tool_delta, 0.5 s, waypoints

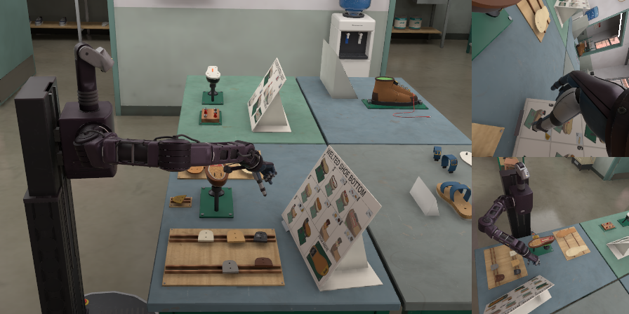R 124 842 1615, 41 90 -11, 28 -1 96, 49, tips 13 -3 105, 12 81 105, 5 36 62, -9 34 55, -18 33 50. Base. Camera 970, 1 41 91, 100 -2 0

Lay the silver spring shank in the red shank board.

R488474606474481454499t500501499i500500500m500500499r500500500l500500500 B500500500
